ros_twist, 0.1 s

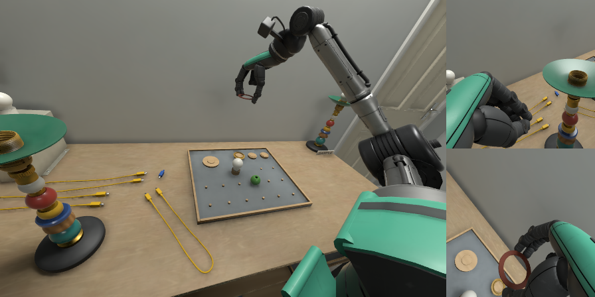R 505 -470 344, 2 -1 -100, 100 -8 3, 51, tips 15 14 125, 24 80 125, 6 80 125, -10 40 64, -21 39 58. L 565 209 316, -23 -57 -79, -73 63 -25, 0, tips 14 -43 123, 21 -52 126, 4 -52 125, -12 -51 122, -28 -53 109. Base. Head -41 24. Camera 172 -61 476, 58 -60 -55, -64 -76 15

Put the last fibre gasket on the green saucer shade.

right_twist: {linear: {x: 0.012, y: 0.232, z: -0.001}, angular: {x: -0.02, y: 0.07, z: 0.04}}
right_gripper: {position: 0.048}
right_thumb: {thumb_x: 0.000, thumb_y: 0.000, thumb_z: 0.000}
right_index: {index_x: 0.000, index_y: 0.000, index_z: 0.000}
right_middle: {middle_x: 0.000, middle_y: 0.000, middle_z: 0.000}
right_ring: {ring_x: 0.000, ring_y: 0.000, ring_z: 0.000}
right_little: {little_x: 0.000, little_y: 0.000, little_z: 0.000}
left_twist: {linear: {x: 0.000, y: 0.000, z: 0.000}, angular: {x: 0.00, y: 0.00, z: 0.00}}
left_gripper: {position: 0.000}
left_thumb: {thumb_x: 0.000, thumb_y: 0.000, thumb_z: 0.000}
left_index: {index_x: 0.000, index_y: 0.000, index_z: 0.000}
left_middle: {middle_x: 0.000, middle_y: 0.000, middle_z: 0.000}
left_ring: {ring_x: 0.000, ring_y: 0.000, ring_z: 0.000}
left_little: {little_x: 0.000, little_y: 0.000, little_z: 0.000}
cmd_vel: {linear: {x: 0.000, y: 0.000}, angular: {z: 0.00}}
head: {pan: 0.00, tilt: 0.00}
